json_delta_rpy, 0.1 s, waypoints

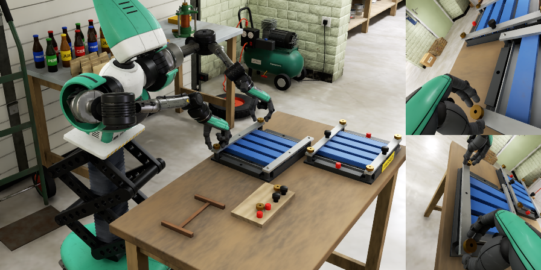R 438 39 64, 0 -1 -100, 60 80 -1, 29, tips 15 25 124, 24 69 125, 7 69 125, -10 41 66, -21 39 60. L 502 317 65, 1 -1 -100, -84 -54 -1, 29, tips 15 -25 124, 24 -69 125, 6 -69 125, -10 -40 66, -21 -39 59. Base. Camera 1131 -1456 940, -40 80 -45, 90 44 0

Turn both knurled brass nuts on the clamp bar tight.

{"right": {"position": {"x": 1.4, "y": 1.3, "z": 0.2}, "rotation": {"roll": 0.7, "pitch": 0.5, "yaw": 27.5}, "thumb": {"thumb_x": -0.1, "thumb_y": 0.8, "thumb_z": 0.0}, "index": {"index_x": 0.0, "index_y": -1.1, "index_z": 0.0}, "ring": {"ring_x": 0.0, "ring_y": 0.0, "ring_z": -0.3}, "little": {"little_x": 0.2, "little_y": 0.0, "little_z": 0.1}}, "left": {"position": {"x": -0.6, "y": 0.9, "z": -1.3}, "rotation": {"roll": 0.8, "pitch": 0.8, "yaw": 27.8}, "thumb": {"thumb_x": 0.4, "thumb_y": -0.4, "thumb_z": 0.0}, "index": {"index_x": 0.0, "index_y": 0.6, "index_z": 0.0}, "middle": {"middle_x": 0.0, "middle_y": -0.1, "middle_z": 0.0}, "ring": {"ring_x": -0.2, "ring_y": -0.6, "ring_z": -0.9}, "little": {"little_x": -0.4, "little_y": -0.9, "little_z": -0.8}}, "base": {"forward": -0.7, "left": 0.4, "turn_left": 0.0}}
